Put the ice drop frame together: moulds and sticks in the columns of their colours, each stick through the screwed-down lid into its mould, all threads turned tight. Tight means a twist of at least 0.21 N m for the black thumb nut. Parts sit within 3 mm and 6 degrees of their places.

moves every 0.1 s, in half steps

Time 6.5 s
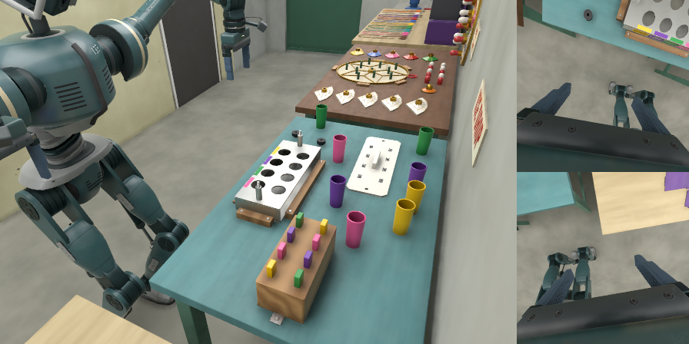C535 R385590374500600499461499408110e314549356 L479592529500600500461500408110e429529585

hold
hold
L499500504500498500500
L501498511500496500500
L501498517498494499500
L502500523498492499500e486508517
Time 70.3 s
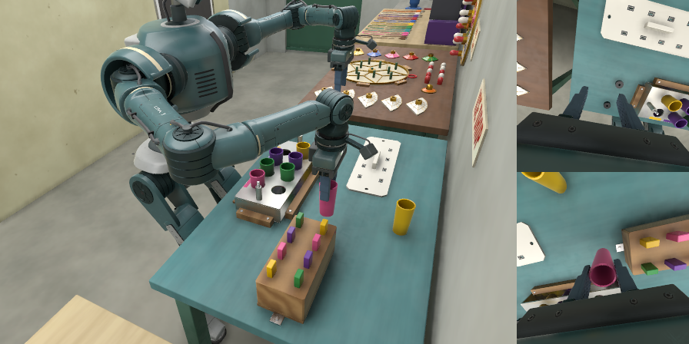C535 R532625412501600500456500410040e467573374 L562610530500600500456500410053e530563597

R429476568
R428478570
R429482568
R432488565
R442496556
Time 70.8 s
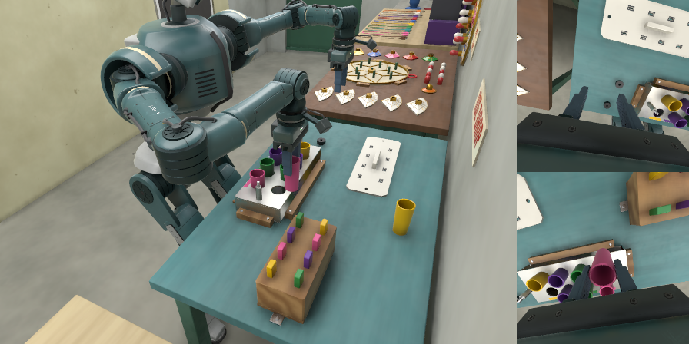C535 R512620431501600500456500410040e465571373 L562610530500600500457500410053e530563597

R458504540
R476514522
R491522508502500501500
R499516502
hold
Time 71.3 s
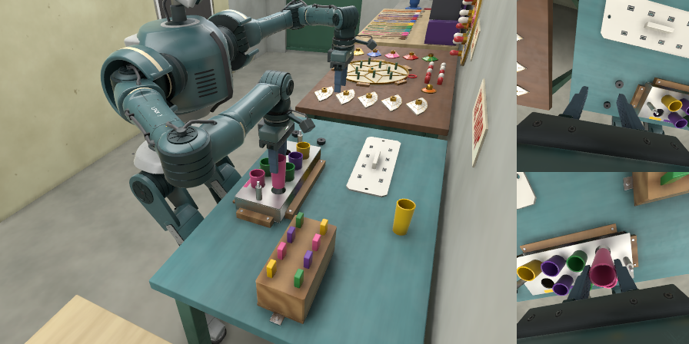C535 R506623436500600500456500410040e466573373 L562610530500600500456500410053e530563597

R500500500
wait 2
R499516502
R499536502
R500556503e499522502
R500566503e497524500
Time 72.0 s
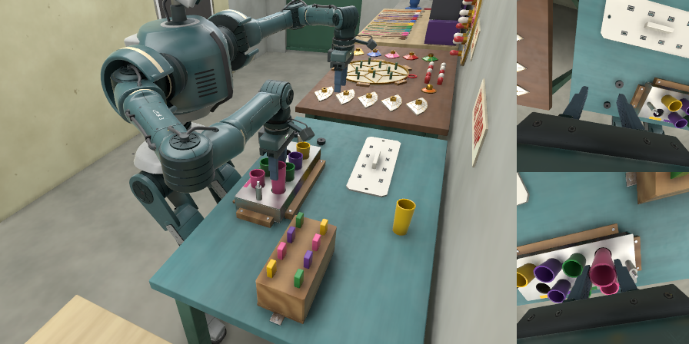C535 R506630436500600500456500410040e466577374 L562610530500600500456500410053e530563597

R499552502
R500534500
R500516500
R500504500
hold
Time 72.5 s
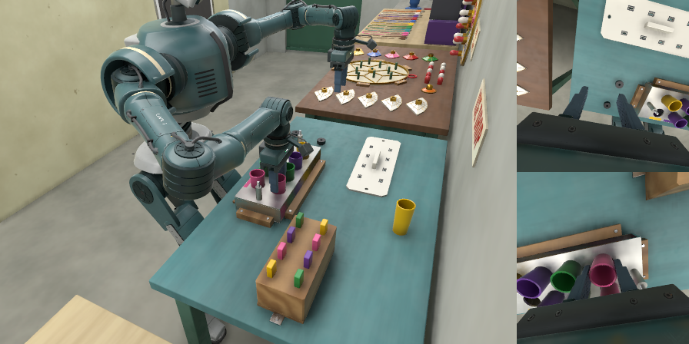C535 R506639436500600500456500410040e465580374 L562610530500600500456500410053e530563597

hold
R500500500500500500513
hold
hold
hold
R500490500
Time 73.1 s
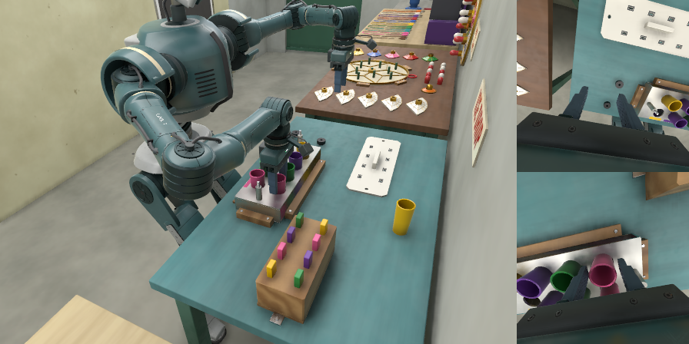C535 R506639436500600500456500410053e465580374 L562610530500600500456500410053e530563597

R500474500
R504462498
R512460495
R533466486498500499500
R562474474498500496500
